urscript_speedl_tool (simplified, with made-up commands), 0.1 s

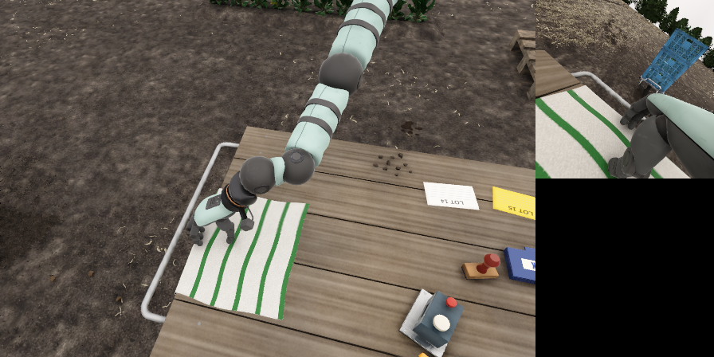R -150 710 383, -1 99 -11, -100 -1 4, 56, tips 15 12 124, 24 82 126, 5 84 125, -14 83 122, -36 83 110. Camera 1606, -2 78 62, 100 3 0

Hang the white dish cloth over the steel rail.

speedl(in_tool([0.000, 0.000, 0.000, 0.00, 0.00, 0.00]), a=5)
rq_move(98)
set_thumb([0.000, 0.000, 0.000])
set_index([0.000, 0.000, 0.000])
set_middle([0.000, 0.000, 0.000])
set_ring([0.000, 0.000, 0.000])
set_little([0.000, 0.000, 0.000])
